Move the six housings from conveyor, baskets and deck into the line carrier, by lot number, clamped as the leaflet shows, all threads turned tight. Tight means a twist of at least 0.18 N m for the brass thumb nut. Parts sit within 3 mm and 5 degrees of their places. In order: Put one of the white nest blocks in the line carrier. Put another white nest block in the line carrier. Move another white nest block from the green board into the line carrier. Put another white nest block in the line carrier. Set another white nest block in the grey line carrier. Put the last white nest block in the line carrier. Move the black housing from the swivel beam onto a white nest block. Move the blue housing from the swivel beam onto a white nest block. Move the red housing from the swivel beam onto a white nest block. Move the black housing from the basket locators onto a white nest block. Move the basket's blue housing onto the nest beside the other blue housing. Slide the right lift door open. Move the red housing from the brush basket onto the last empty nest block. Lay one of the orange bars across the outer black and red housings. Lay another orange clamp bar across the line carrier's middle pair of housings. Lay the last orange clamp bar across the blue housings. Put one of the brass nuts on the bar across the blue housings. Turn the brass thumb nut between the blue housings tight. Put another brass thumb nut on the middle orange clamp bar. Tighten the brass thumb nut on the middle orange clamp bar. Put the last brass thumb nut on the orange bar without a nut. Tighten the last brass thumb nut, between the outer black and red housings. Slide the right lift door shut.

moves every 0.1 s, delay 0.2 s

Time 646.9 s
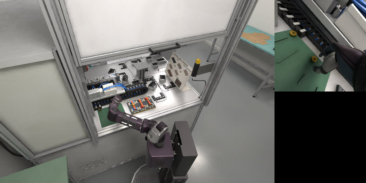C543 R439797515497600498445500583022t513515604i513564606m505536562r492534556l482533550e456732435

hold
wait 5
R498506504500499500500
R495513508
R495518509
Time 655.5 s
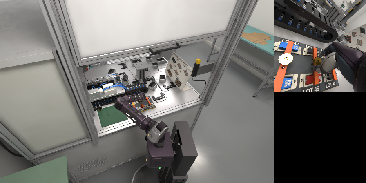C543 R511795526497600500516501599023t513514605i512563606m506536556r491535550l481534545e469727457

Rm500500504r500500503l501498503
R499499498r500500502
R498500494500500498500
R499501489500500497500r500500502l500500502
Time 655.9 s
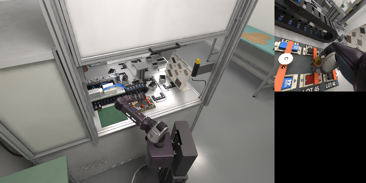C543 R511795526497600500516501599023t513514604i513564606m506536562r491534553l482533548e468727457

R502500487
R506499487r500500501
R507499487
R505499486i500494499
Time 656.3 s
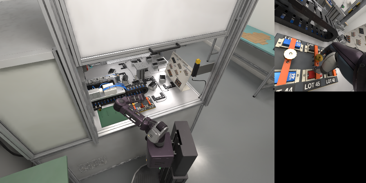C543 R512795522500600500516500599025t513515604i512569606m506536562r491534555l482533550e466728454

R500499486i501492499
R495500487i501491499
R490500490i502490499
R486500494
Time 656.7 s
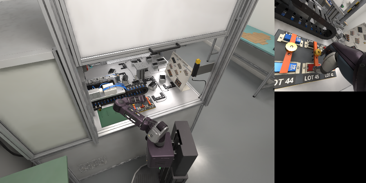C543 R513795518500600500517500599025t513515604i511569605m506536562r491534555l482533550e465728453

R484500500500499500500i503493500
R486500506
R490501509i501502501
R496500511i500505501
